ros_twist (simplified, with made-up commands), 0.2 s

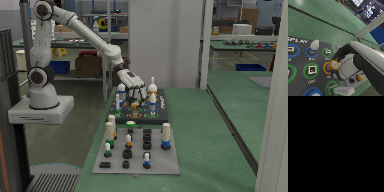R 589 -88 91, 0 -1 -100, 83 -56 0, 41, tips 21 35 177, 34 97 178, 8 97 178, -15 61 80, -31 60 72. Base. Camera 678 -1632 662, -3 95 -32, 100 3 1

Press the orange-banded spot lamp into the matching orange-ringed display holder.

twist: {linear: {x: -0.001, y: 0.001, z: -0.024}, angular: {x: 0.00, y: 0.00, z: 0.00}}
gripper: {position: 0.026}
thumb: {thumb_x: 0.000, thumb_y: 0.000, thumb_z: 0.000}
index: {index_x: 0.000, index_y: 0.000, index_z: 0.000}
middle: {middle_x: 0.000, middle_y: 0.000, middle_z: 0.000}
ring: {ring_x: 0.000, ring_y: 0.000, ring_z: 0.000}
little: {little_x: 0.000, little_y: 0.000, little_z: 0.000}
cmd_vel: {linear: {x: 0.000, y: 0.000}, angular: {z: 0.00}}
